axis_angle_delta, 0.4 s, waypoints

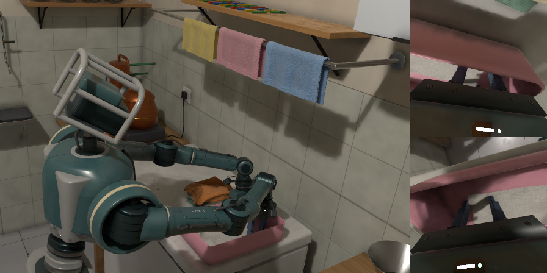R 602 -84 23, -3 4 -100, -100 -2 3, 44. L 613 1 21, -3 -23 -97, 100 0 -3, 45. Base. Camera -287 -1049 927, 51 77 -39, 85 -52 8

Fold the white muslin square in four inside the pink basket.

right position: 0.0 0.1 -0.7; gripper: 4.3
left position: 0.0 -0.1 -0.6
base: 0.0 0.0 0.0
